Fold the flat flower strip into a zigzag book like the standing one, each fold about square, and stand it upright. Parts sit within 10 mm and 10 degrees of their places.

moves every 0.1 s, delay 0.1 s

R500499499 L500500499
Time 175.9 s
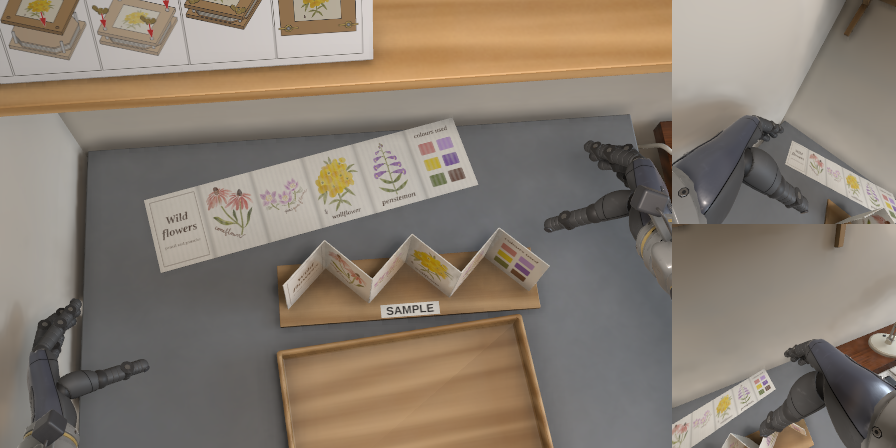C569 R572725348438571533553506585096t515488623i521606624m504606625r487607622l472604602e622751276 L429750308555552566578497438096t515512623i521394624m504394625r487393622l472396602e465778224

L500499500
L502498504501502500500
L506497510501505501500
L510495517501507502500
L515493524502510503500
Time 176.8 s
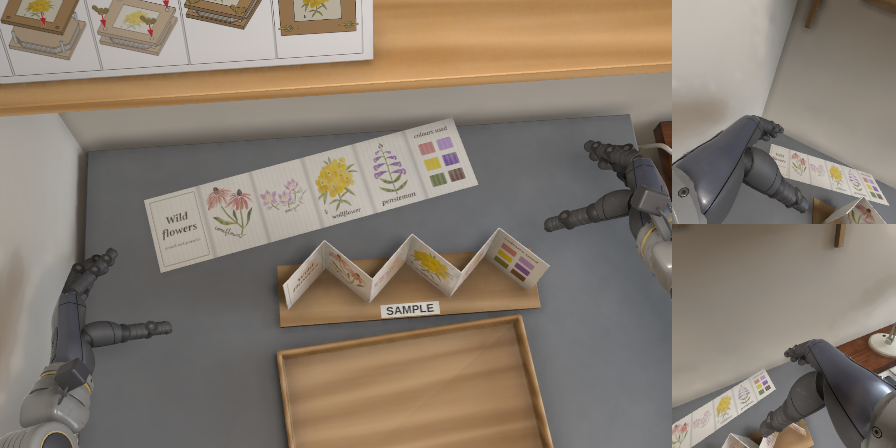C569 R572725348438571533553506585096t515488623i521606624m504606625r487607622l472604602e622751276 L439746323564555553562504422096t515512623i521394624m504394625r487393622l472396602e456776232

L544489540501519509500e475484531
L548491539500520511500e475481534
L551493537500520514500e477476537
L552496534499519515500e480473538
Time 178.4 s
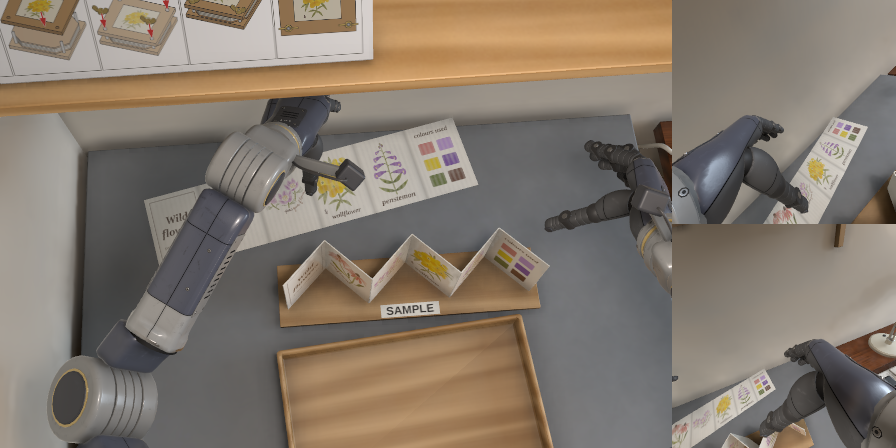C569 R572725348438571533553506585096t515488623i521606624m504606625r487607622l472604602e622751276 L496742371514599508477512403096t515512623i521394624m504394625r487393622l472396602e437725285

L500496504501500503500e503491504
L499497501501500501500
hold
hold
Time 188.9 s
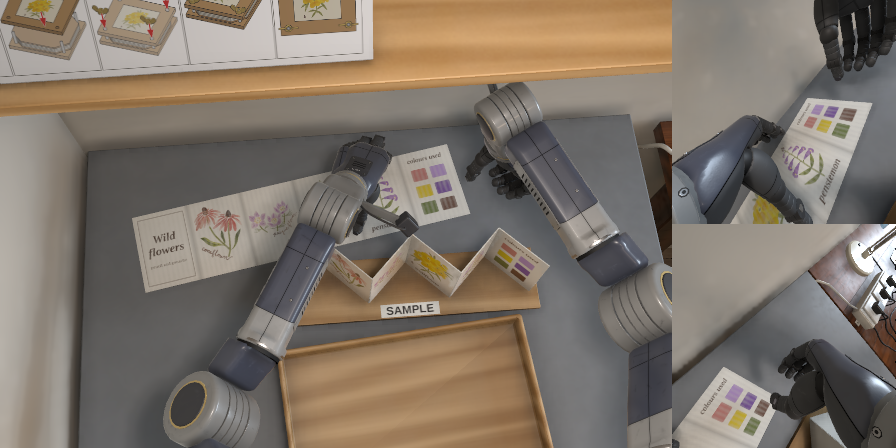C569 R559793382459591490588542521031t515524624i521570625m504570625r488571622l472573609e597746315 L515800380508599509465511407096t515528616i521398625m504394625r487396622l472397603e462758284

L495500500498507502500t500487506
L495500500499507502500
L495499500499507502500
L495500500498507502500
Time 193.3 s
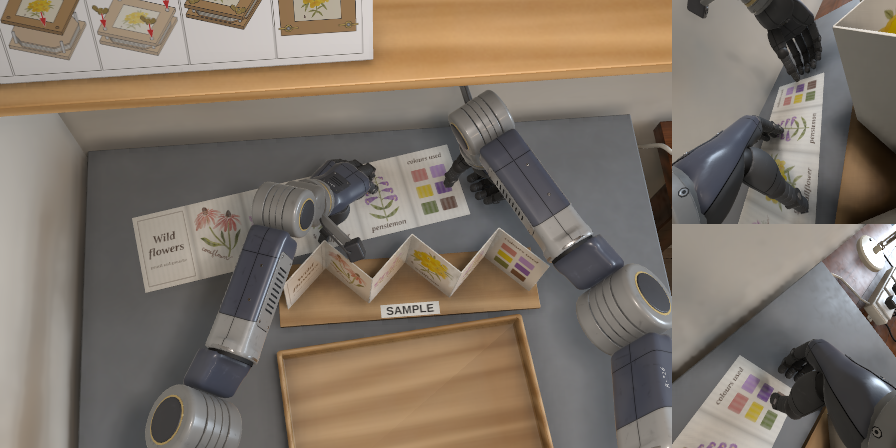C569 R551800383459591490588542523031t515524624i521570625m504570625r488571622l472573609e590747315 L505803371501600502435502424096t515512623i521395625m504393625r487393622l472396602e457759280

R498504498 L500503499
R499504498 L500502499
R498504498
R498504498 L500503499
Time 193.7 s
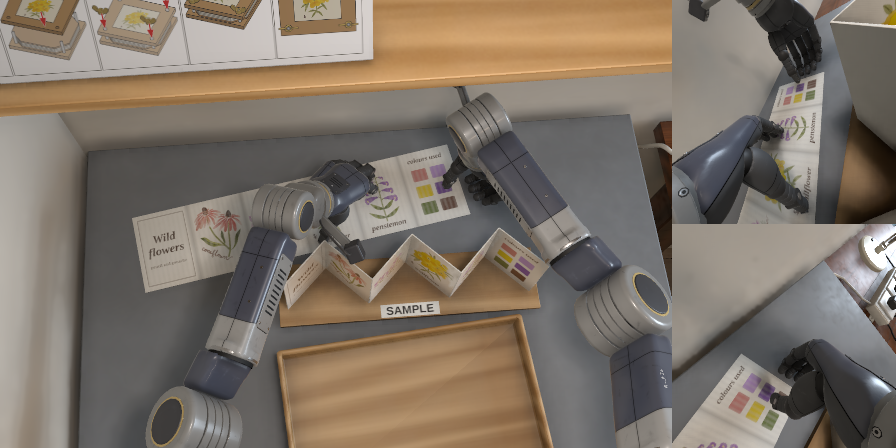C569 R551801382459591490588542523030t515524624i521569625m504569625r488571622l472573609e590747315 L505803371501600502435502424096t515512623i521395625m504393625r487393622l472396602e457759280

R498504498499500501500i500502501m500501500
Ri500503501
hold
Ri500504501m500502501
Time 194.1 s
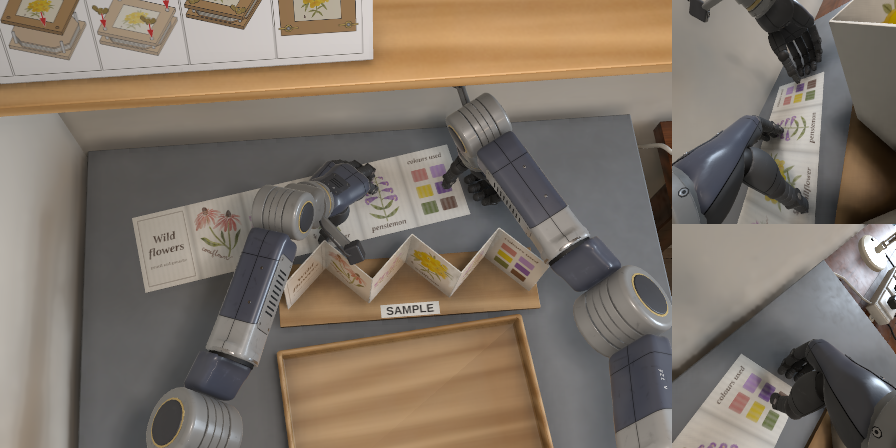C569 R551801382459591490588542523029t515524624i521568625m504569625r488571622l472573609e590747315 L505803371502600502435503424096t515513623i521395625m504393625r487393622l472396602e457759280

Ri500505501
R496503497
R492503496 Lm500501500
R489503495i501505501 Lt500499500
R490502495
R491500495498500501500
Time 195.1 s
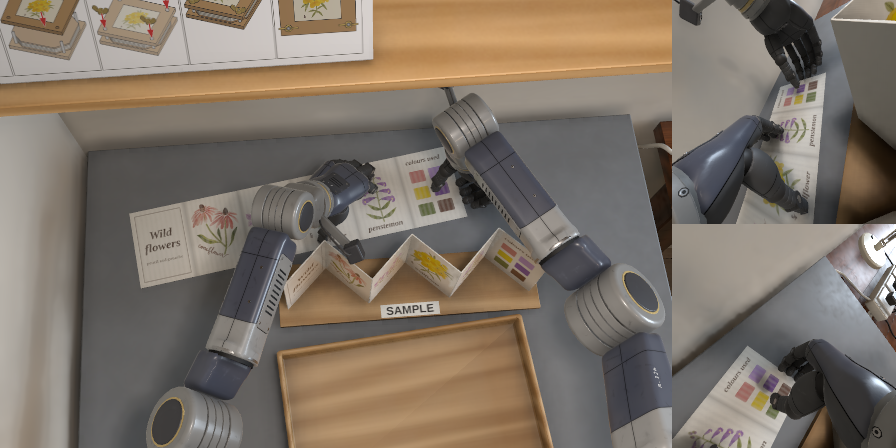C569 R546799381459591489588542522036t515524624i522574626m504576626r488571622l472573609e587746315 L505803371502600502435503424096t515513622i521395625m504394625r487393622l472396602e457759280

R490477496i499497499m500492498
R486476495501500499500i500497499m500491498
R484477496501500497500m500496499 Lt501498500
R482480495502500493500m500501500
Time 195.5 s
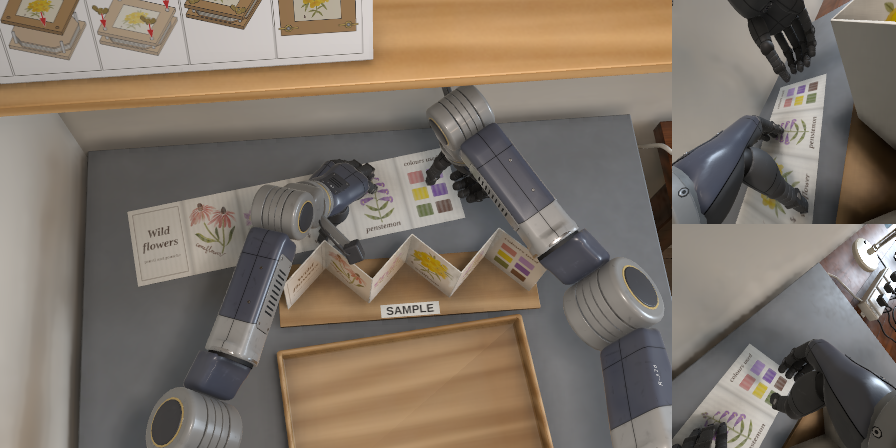C569 R542791380460591489588542522030t515524624i521570625m504568625r488571622l472573609e585743316 L505803371502600503435503424096t515512623i521395625m504393626r487393622l472396602e457759280

R482483494502500490500
R484488494502500491500m500502500
R489492496502500493500 Lt501498501
R500498499501500499500 Lt501497501
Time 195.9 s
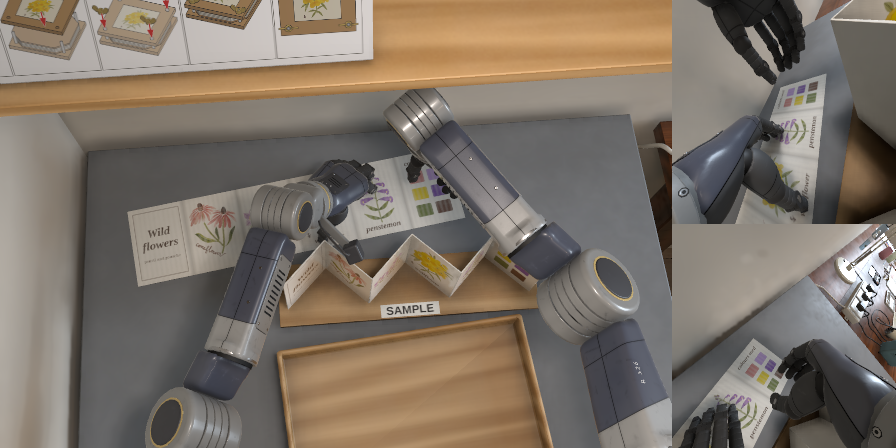C569 R535784378471595492592530523031t515524624i521570625m504569625r488571622l472573609e575737317 L505803371502600503435503424096t515511623i521395625m504393625r487393622l472396602e457759280

R510505501499500505500 Lm500501500
R519511504497500509500
R523514505497500511500 Lt501497500
R524516505498500508500e526510499
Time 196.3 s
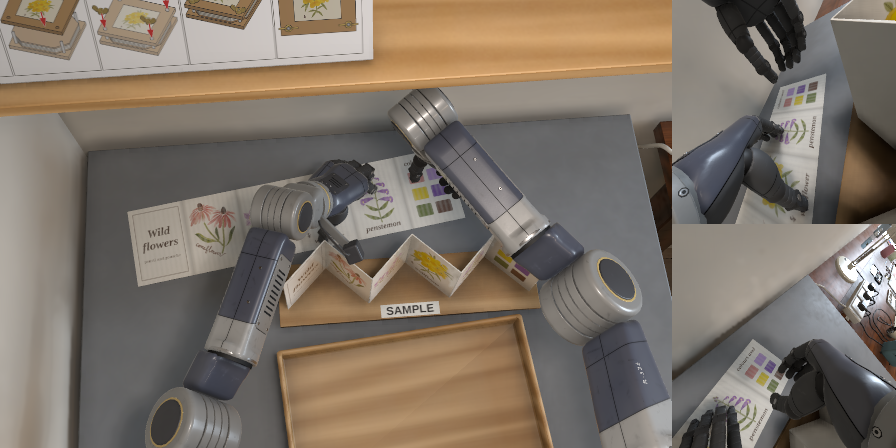C569 R539786379465593490590536523031t515524624i521570625m504570625r488571622l472573609e582741317 L505803371502600502435503424096t515511623i521395625m504393625r487393622l472396602e457759280

R522517505499500505500
R520519504
R516519503
R510517501
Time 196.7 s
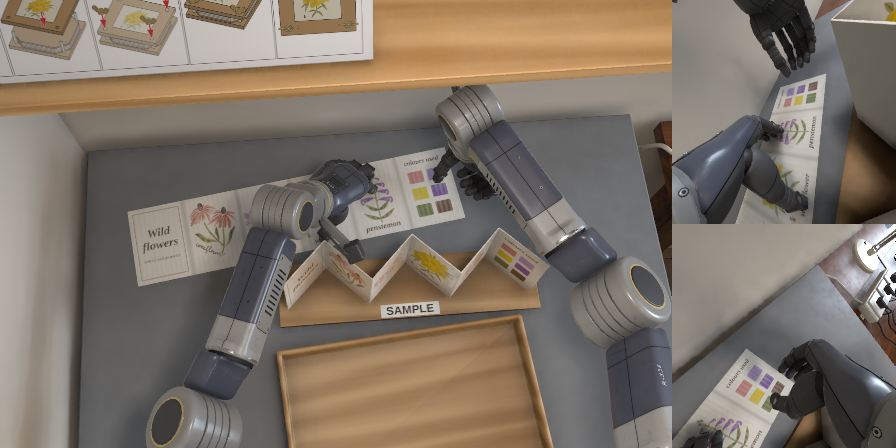C569 R548794381459590489588543522031t515524624i521570625m504570625r488571622l472573609e589745316 L505803371501600502435503424096t516510623i521395625m504393625r487393622l472396602e457759280

R504514499
R501508499 Lm500501500
R500502499
hold
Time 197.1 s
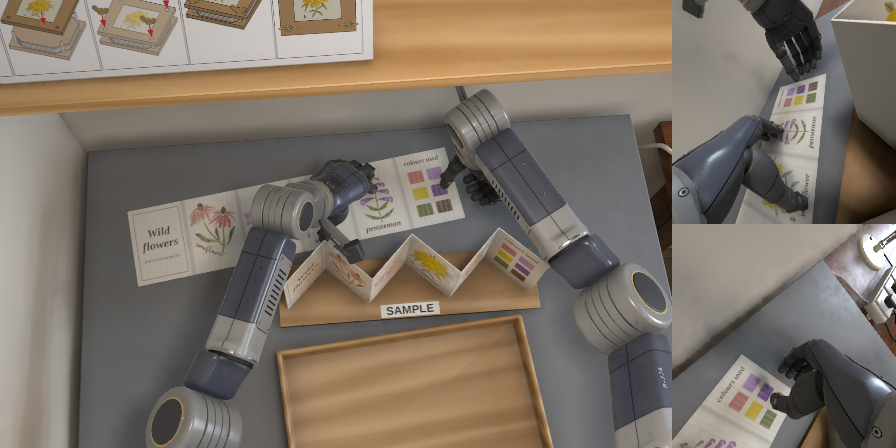C569 R550799382459590489588543522031t515524624i521570625m504570625r488571622l472573609e589747315 L505803371501600502435502424096t516510623i521395625m504393625r487393622l472396602e457759280

hold
Lm501502501
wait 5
Lt500498501
hold
hold
Lt500498500
hold
hold
Lt500497501
hold
hold
hold
hold
Lt500498500
hold
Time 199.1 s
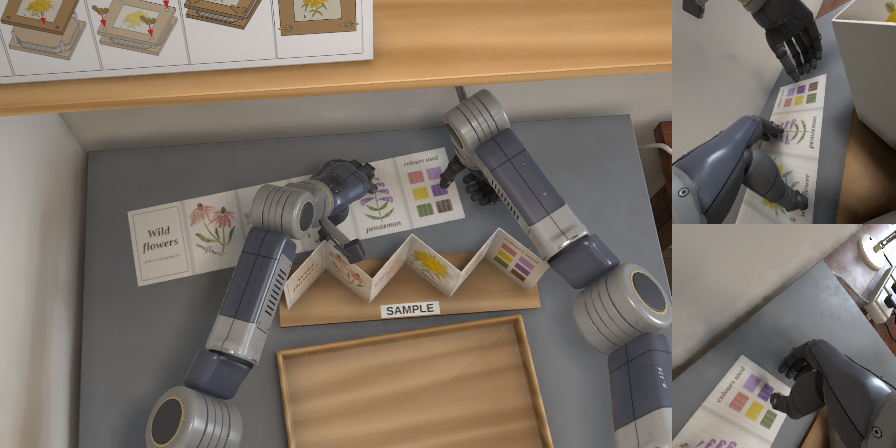C569 R549799382459590489588543522031t515524624i521570625m504570625r488571622l472573609e589747315 L505803371501600502435503424096t516510623i521395625m504394625r487393622l472396602e457759280

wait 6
Lt499498501
hold
Lm500502500
hold
L500502498
L500496498t500498500
L500490499t500492503i500503501m500505501r500504500l500502501
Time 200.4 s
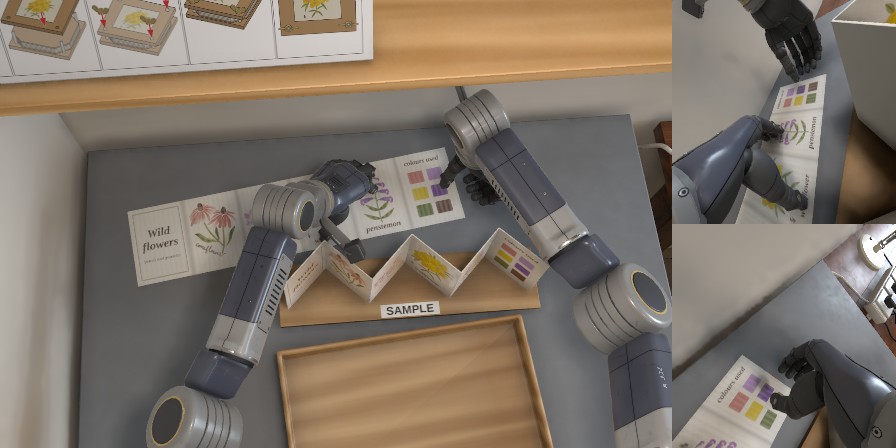C569 R550799382459590489588543522031t515524624i521570625m504570625r488571622l472573609e589747315 L505803371501600502435502424096t515509623i521395625m504394625r487393622l472396602e457759280

L503488501501496499500t500484502i500512501m500512500r500512500l500508504
R501499498500501500500 L507490503501492499500t500486501m500512500r500511500l500508504
L507494504501491499500t500494499i500510500m500511500r500511500
R501500498 L507497504501492499500i500509499m500512500r500511500l500506503
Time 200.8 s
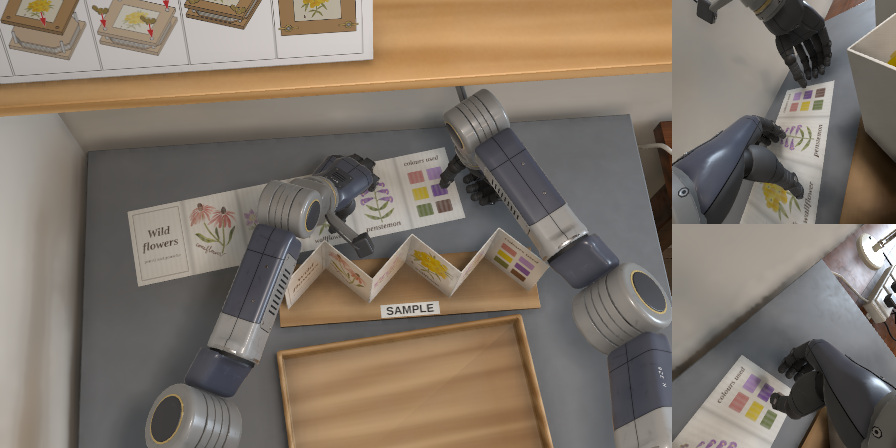C569 R550799382459590489588543521031t515524624i521570625m504570625r488571622l472573609e589747315 L507799372502600503441503419074t515495626i521407626m504407625r487404622l472403606e457759280

L506499503501492498500i500510500m500512500r500511500l500513503
R500499498501500500500 L506499503502492498500t500500498i500510500m500512500r500511500l500518502
L506499503502493499500t500493499i500512500m500512500r500512500l500514501
R501499498500501500500 L506499503501493499500t500491500i500511500m500507500r500512500l500510500
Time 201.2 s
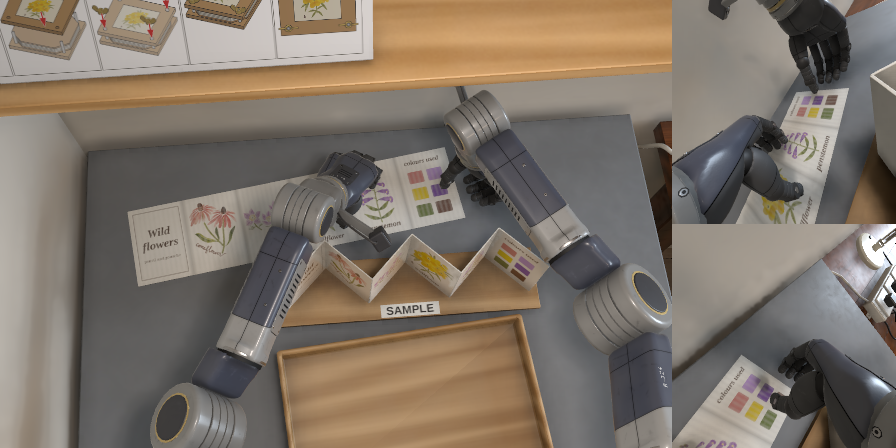C569 R550799382459591490588542522031t515524624i521570625m504570625r488571622l472573609e590747315 L509799374504600505451506413060t515495625i521419626m504422626r488418622l472420609e458759281

L506499504501492499500t500490500i500506500m500506500r500505500
L506500504501492499500t500489500i500504500m500504500r500505500
L506500503501493499500t500489500
R500499498 L505499503501493499500t501488498i500509498m500505499
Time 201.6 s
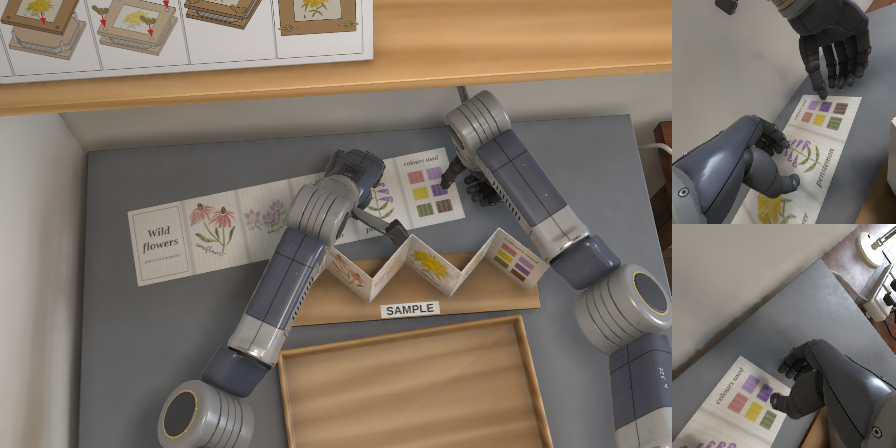C569 R550799381459590490588543521031t515524624i521570625m504570625r488571622l472573609e590747315 L513799376505600507463508407036t515480625i521429626m504430626r488429622l472427609e461760282

R500499498501501500500 L506499503501492499500t500498500i500501500m500500499
R500500498 L506499503501492498500t500499500m500499500
L506499503501493498500t500502501e505497504
L505499503501493499500
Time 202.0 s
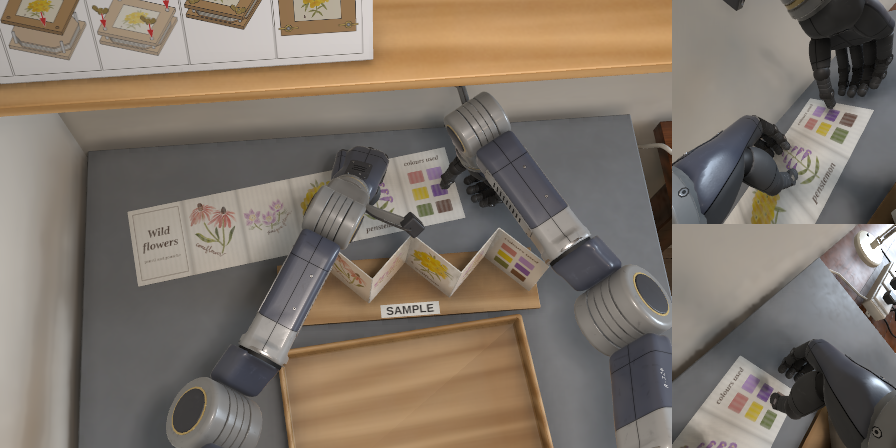C569 R550799381459591491588542520031t515524624i521570625m504570625r488571622l472573609e590748315 L515799378507599508473510404031t515476624i521431626m504430625r488430622l472427609e463760282

L505500503501493499500
R500499498 L505502503501493499500
L503504501
R501499498 L501506499
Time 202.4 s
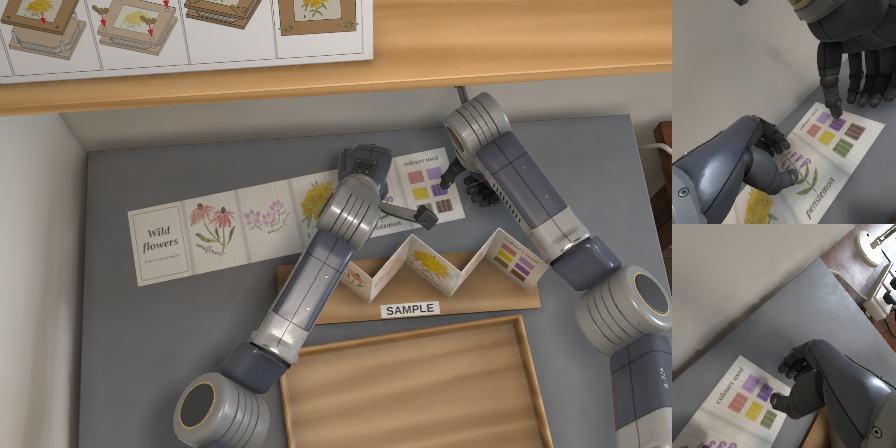C569 R550799381459591491588542520031t515524624i521570625m504570625r488571622l472573609e590748315 L517799380507599510483511402032t515477625i521430626m504430625r488430622l472427609e465759283

R501500498500501500500 L500506499
L500503499
L500501499
hold
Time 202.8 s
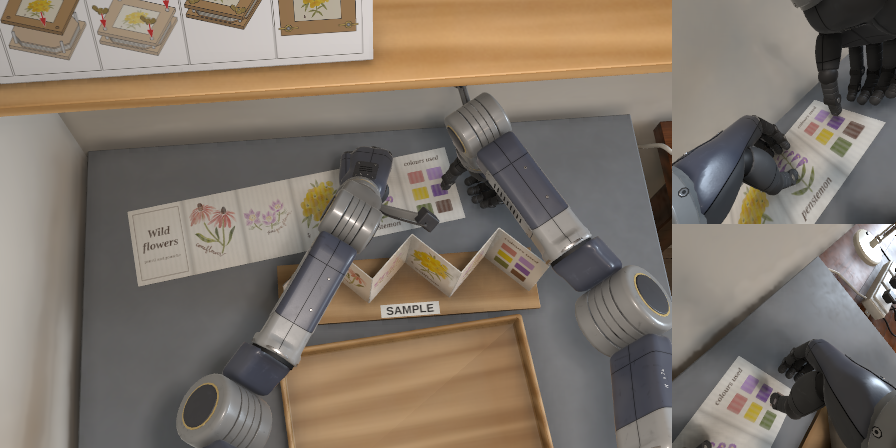C569 R550800381459591491588542519031t515524624i521570625m504570625r488571622l472573609e590748314 L517802380507599510483511402032t515477625i521430626m504430625r488430622l472427609e466760283

hold
L500499499500499500500
hold
hold
hold
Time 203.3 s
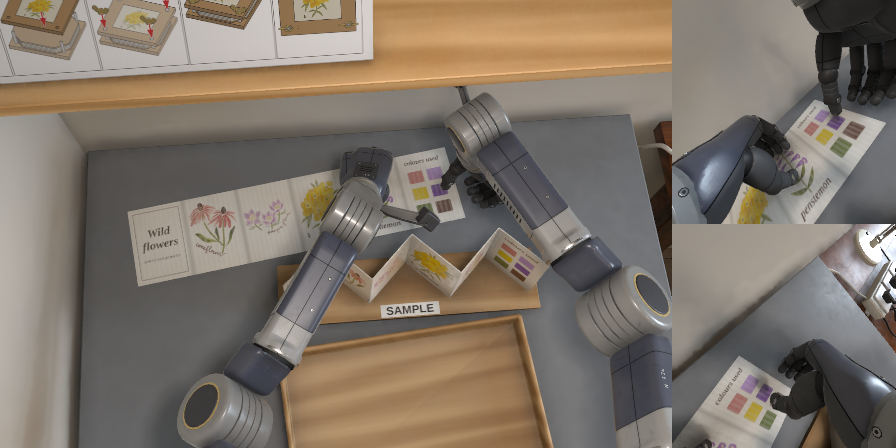C569 R550800381458591491588542519031t515524624i521570625m504570625r488571622l472573609e590748314 L517802380507599510484511402032t515477625i521430626m504430625r488430622l472427609e466760283

R498500499 L499499499501500500500
R497502498500499500500
R497504498 L499501499
R498505498 L500503499
R498504498 L500505499
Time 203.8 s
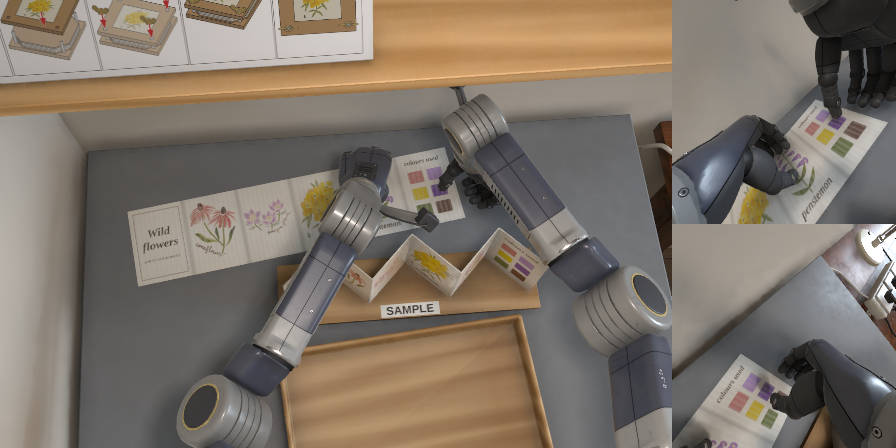C569 R549801381459591490588543520031t515524624i521570625m504570625r488571622l472573609e590748314 L517802380507599511484512402032t515477625i521430626m504430625r488430622l472427609e466761283

R498505498
R498506498i500501501 L500506499t500499500
Rm500501501
R497505499i500503501
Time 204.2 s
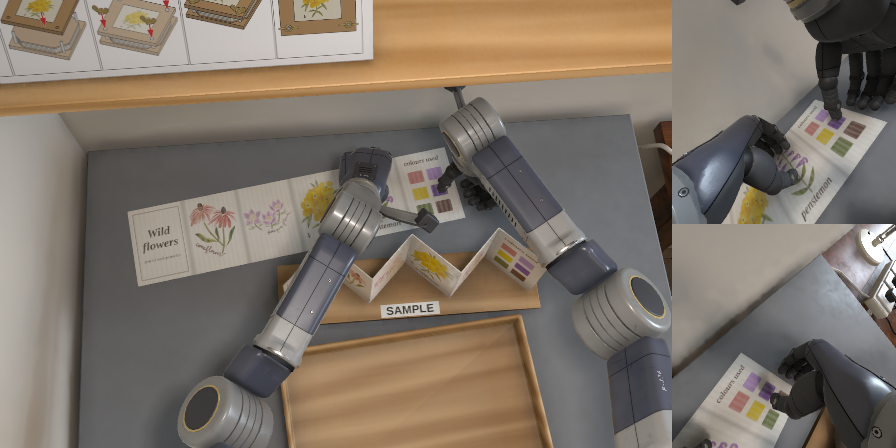C569 R549802381459591491588542520029t515524624i521567624m504569624r488571622l472573609e589748314 L517802380507599511484512402031t515476625i521430626m504430625r488430622l472427609e466761283

Ri500504501 L500505500
Ri500505501m500502501
Ri500506502 L500505500501500500500
Rm501503502
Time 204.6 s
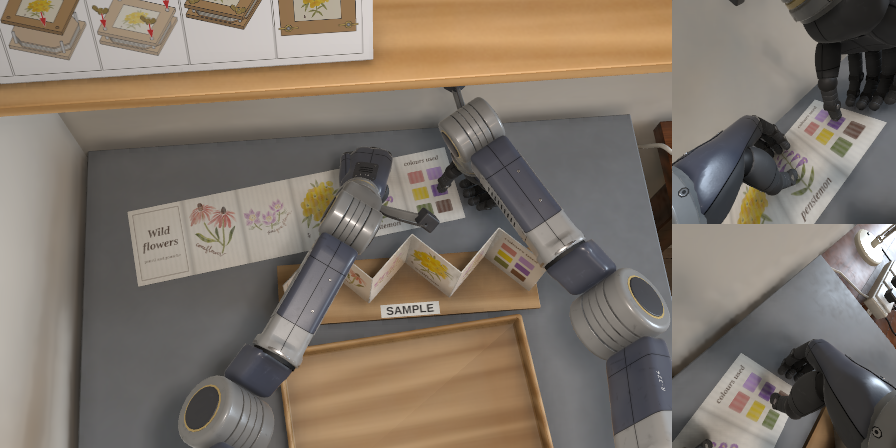C569 R549802381459591491589542520029t515524624i521567625m504568625r488571622l472573609e588748314 L517802380507599511484512402031t515476625i521430626m504430625r488430622l472427609e466760283

Ri501507502 Lt500500499
hold
R495506498i501507501m500503501
R492505497i501508501 Lt501499500
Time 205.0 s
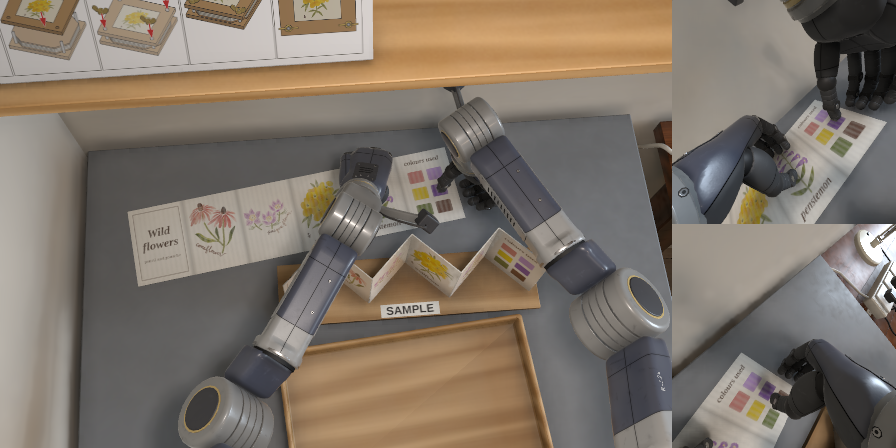C569 R548801381460591491589541520030t515524624i521568625m505570626r488571622l472573609e588748314 L517802380507599512484513402032t514477624i521430626m504430625r488430622l472427609e466761283

R489504496499500502500
R487504496 Lt501499501
R489502496
R490499496m500499500 Lt501498501
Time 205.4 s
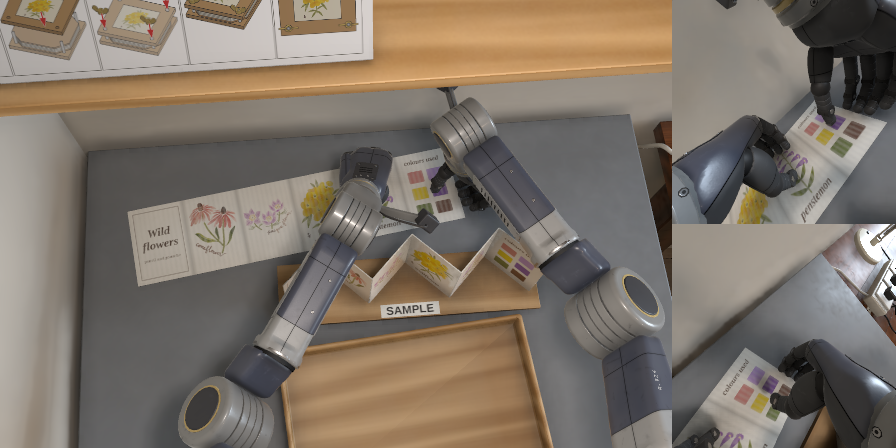C569 R546801380459591492589542520035t515524624i521573626m504574626r488571622l472573609e587748314 L517802380507599512484513402032t515477624i521430626m504430625r488430622l472427609e466761283

R491495496i500501500m499496499
R491490497i500497500m499493499
R490482497i499495499m499490497 Lt502497500
R487477496i499494499m500488497 Lt503497500
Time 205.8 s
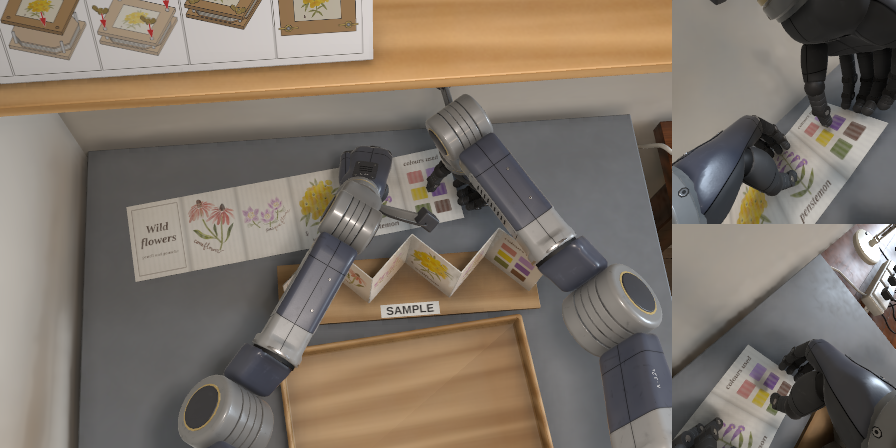C569 R544798380459591491589542520037t515524624i522575626m503577627r488571622l472573609e586747315 L517802381507599511484513402032t513476625i521430626m504430625r488430622l472427609e466761283

R485476495500500500500i499495499m501489497 Lt503499500
R485477496500500497500i500498500m501497500 Lt503501500
R483480496501500494500m500502501
R481483495502500491500 Lt502503501
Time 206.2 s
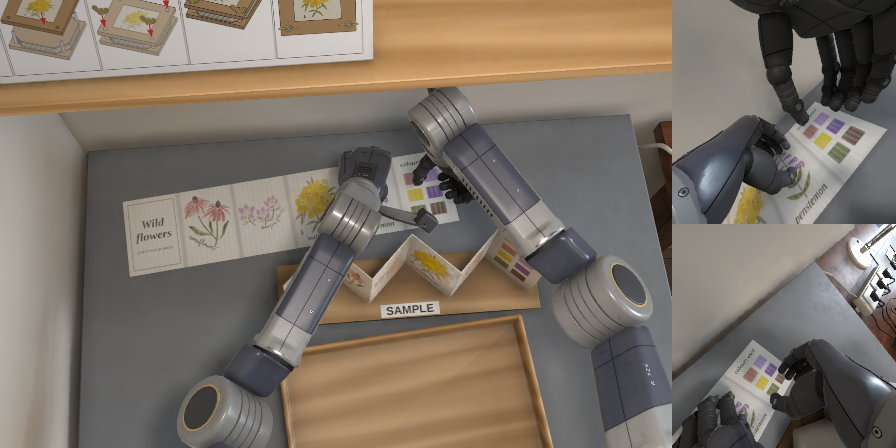C569 R537788378461592491590540520029t515524624i521570625m504567625r488571622l472573609e582742316 L517802381507599512484513402029t515473624i521430626m504430625r488430622l472427609e466761283

R483488495502500490500m500503501
R488492496502500492500 Lt502503501
R499498499501500499500m500501500 Lt502504501
R509504501499500505500 Lt502505501
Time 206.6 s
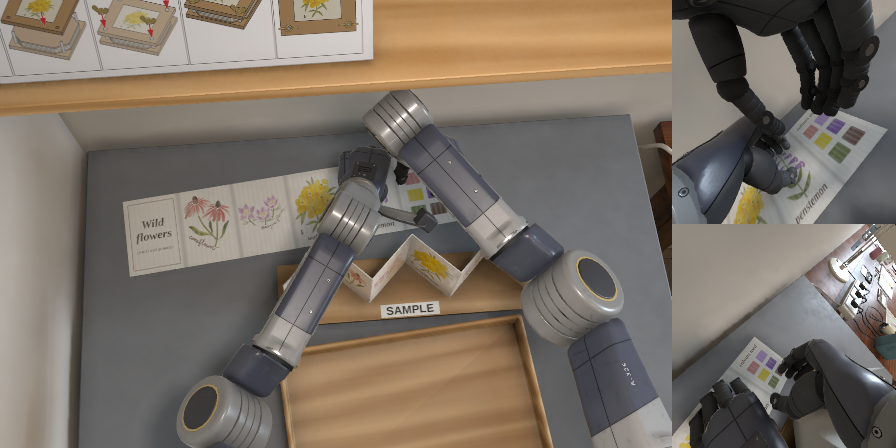C569 R531783377473596493594528521031t515524624i521570626m504570626r488571622l472573609e571736316 L517802381507599512484513402029t515474624i521430626m504430625r488430622l472427609e466761283

R519511503498500509500
R523515504498500510500 Lt502505501
R524516504498500508500e526512500 Lt502506501
R522516504499500505500 Lt502506501
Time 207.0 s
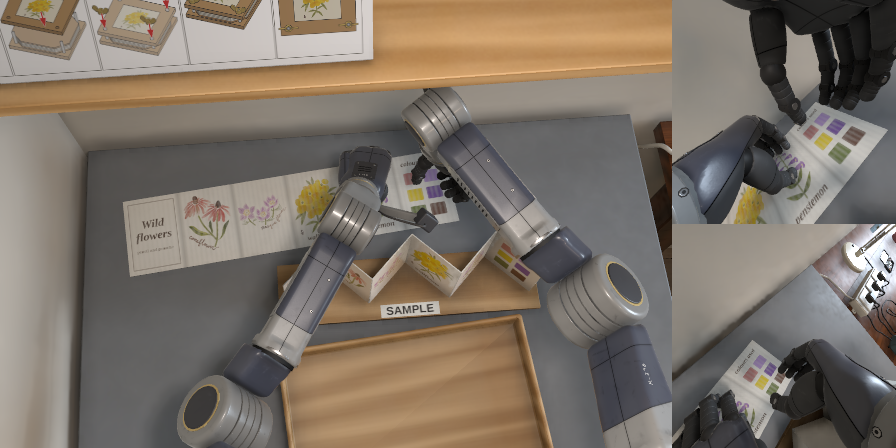C569 R540789379460591491589541520031t515524624i521570626m504570625r488571622l472573609e583742316 L517802381507599512484513402029t515474624i521430626m504430625r488430622l472427609e466761283

R520518503500500503500
R517520502 Lt502507501
R511518501
R504515500
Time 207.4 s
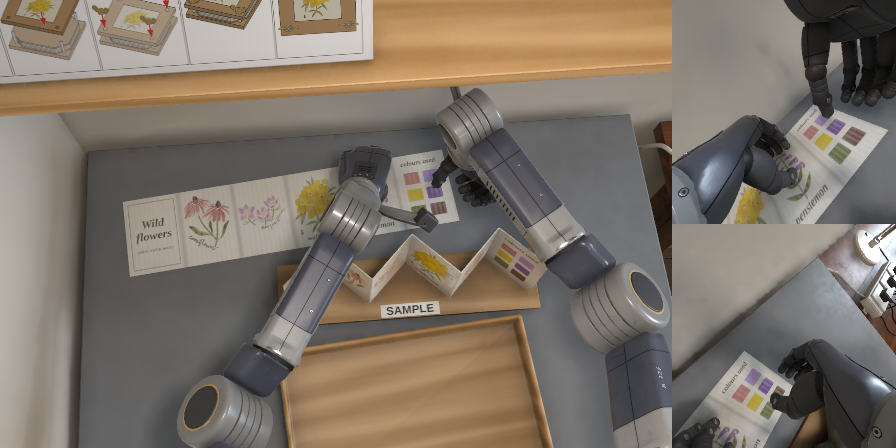C569 R547797380458590490588544520031t515524624i521570626m504570625r488571622l472573609e589747315 L517802381507599512484513402030t515475624i521430626m504430625r488430622l472427609e466761283

R501508499 Lt502507501
hold
R500500499 Lt502508501
hold
hold
